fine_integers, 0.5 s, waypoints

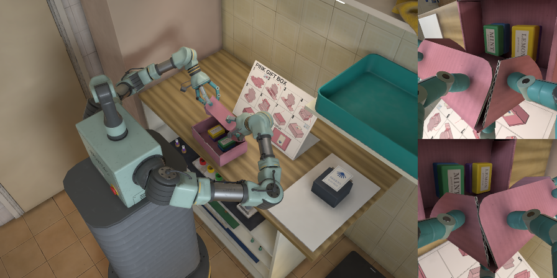R 528 -21 991, 10 71 -70, 48 58 66, 47, tips 0 -36 146, 28 16 146, -23 13 145. L 540 162 992, 0 -71 -70, -38 65 -66, 45, tips 0 33 146, 26 -15 145, -26 -14 145. Base. Camera -220 -846 2191, 38 53 -76, 78 -63 -5
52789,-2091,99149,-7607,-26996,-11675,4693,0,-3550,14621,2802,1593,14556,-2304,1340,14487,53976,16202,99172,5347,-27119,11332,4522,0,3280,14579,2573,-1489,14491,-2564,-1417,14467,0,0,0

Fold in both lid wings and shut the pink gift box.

51478,-1825,98457,-7234,-27754,-12314,4766,0,-3608,14579,2817,1672,14561,-2343,1376,14487,52716,16162,98543,4872,-27725,12083,4575,0,3332,14586,2649,-1483,14500,-2514,-1423,14468,-2,9,1
